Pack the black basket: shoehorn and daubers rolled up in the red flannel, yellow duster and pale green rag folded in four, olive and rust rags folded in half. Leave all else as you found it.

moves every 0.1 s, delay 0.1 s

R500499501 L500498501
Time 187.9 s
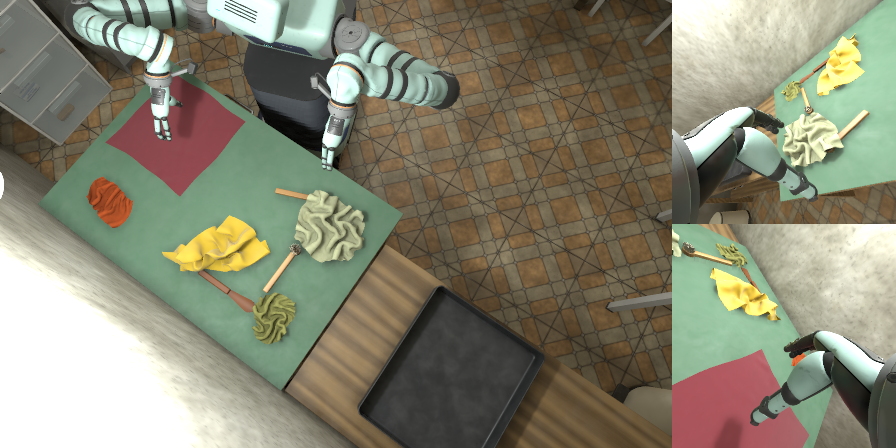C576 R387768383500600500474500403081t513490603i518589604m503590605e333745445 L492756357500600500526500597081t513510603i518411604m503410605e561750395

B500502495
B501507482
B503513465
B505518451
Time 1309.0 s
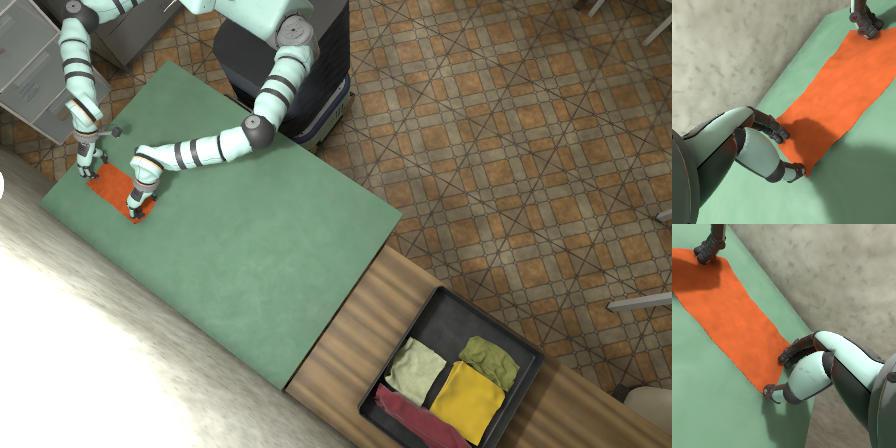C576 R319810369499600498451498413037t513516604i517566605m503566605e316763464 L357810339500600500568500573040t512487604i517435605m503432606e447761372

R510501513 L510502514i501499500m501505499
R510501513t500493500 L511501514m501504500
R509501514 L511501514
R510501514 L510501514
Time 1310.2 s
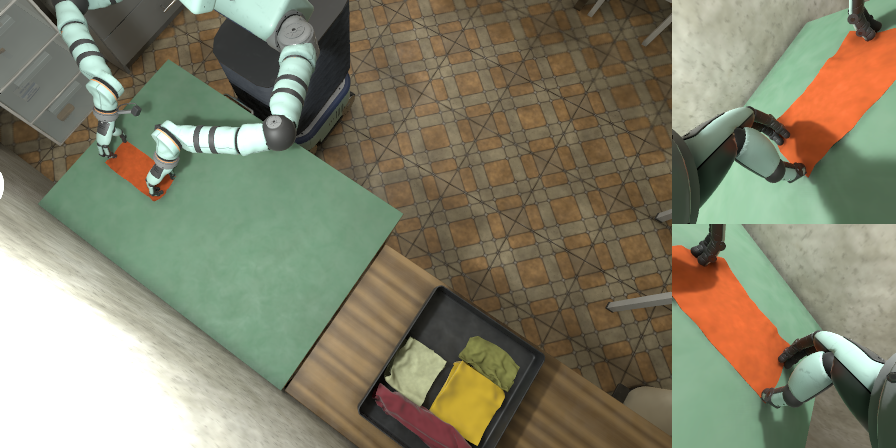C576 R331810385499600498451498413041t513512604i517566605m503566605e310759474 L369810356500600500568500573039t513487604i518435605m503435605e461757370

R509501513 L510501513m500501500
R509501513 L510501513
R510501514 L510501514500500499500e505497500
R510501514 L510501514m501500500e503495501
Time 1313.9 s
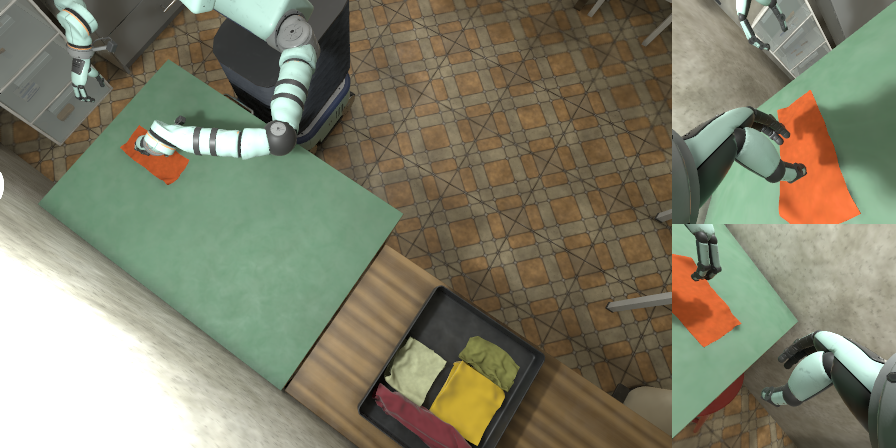C576 R320786418499600498455498411040t513513605i517566605m503566605e303748511 L363801376499600500595501469041t513487604i518435605m503434606e456765370

R492492512 L490503506500516500500
R493492512 L491503507500515500500e479506504
R494492510e501498509 L493503506500513500500
R496494507 L496501504500509500500
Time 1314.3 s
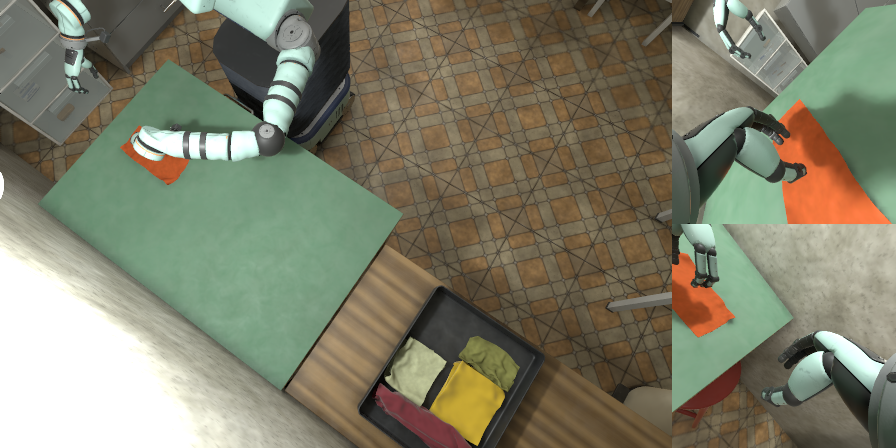C576 R317783423499600498454498411040t513513605i517566605m503566605e303747516 L358803379500600501585501447041t513487604i518435605m503434606e448767371

hold
hold
L501499500
hold
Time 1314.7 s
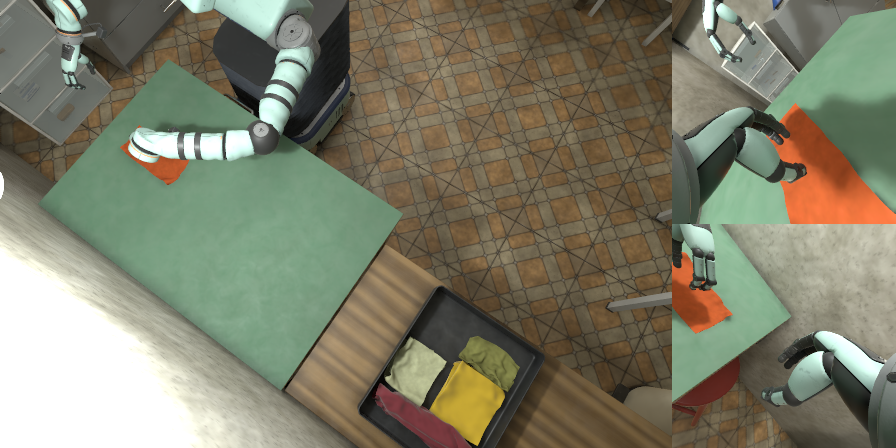C576 R316782425499600498455498411040t513513605i517566605m503566605e304747517 L357804379500600501582501443041t513487604i518435605m503434606e447767372

hold
L501498500
R501498499 L501498499
L500499499
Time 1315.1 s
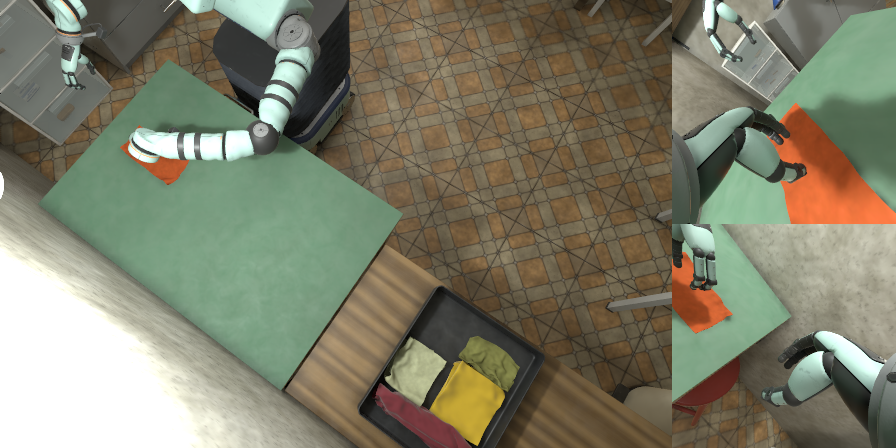C576 R316782424499600498454498411040t513513605i517566605m503566605e304747517 L357804379500600501582501443041t513487604i518435605m503434606e447767372

hold
hold
hold
L502501500
L502505499
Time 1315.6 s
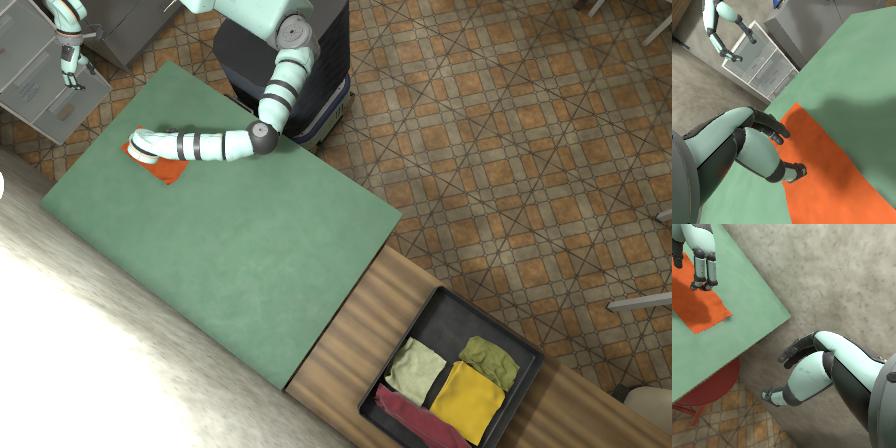C576 R316782424499600498454498411040t513513605i517566605m503566605e304747517 L357804379500600501582501443041t513487604i518435605m503434606e447768372

L502507498499500500500
L502507499
L502507500
L502506500
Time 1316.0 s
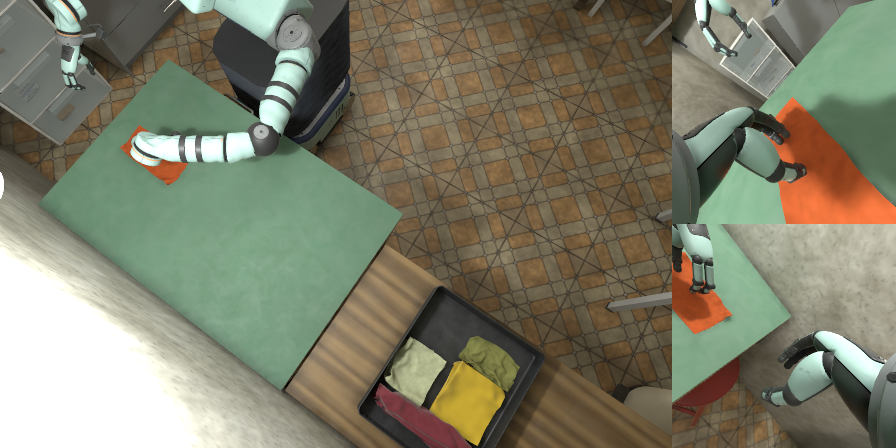C576 R316782424499600498454498411040t513513605i517566605m503566605e304747517 L357808378500600500582500443041t513487604i518435605m503434606e447770372

L501506501
L501506501
L501504501
Lt500499500
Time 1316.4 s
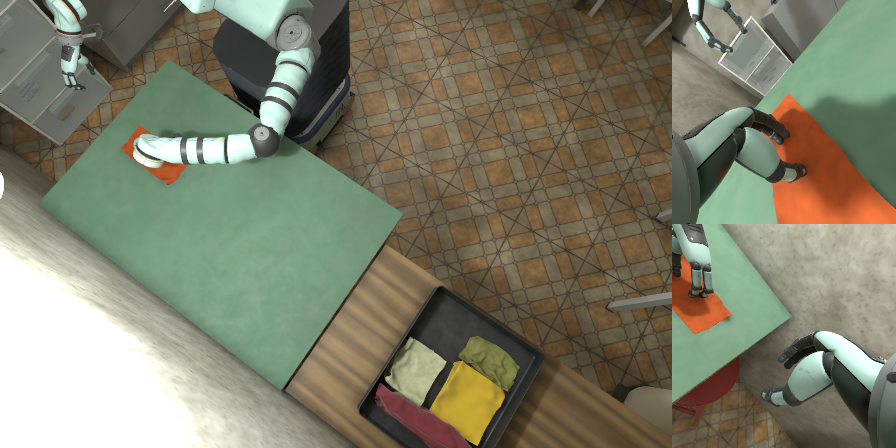C576 R316782424499600498454498411040t513513605i517566605m503566605e304747517 L357810378499600500582500443041t513488604i518435605m503434605e447771372

R501499500 Lm501500500
Lt500499500
Lt500497500i500502500m501503500
L501501501t500495500i500505500m500505500
L500501502
L499501502t500495500i500504500m500505500
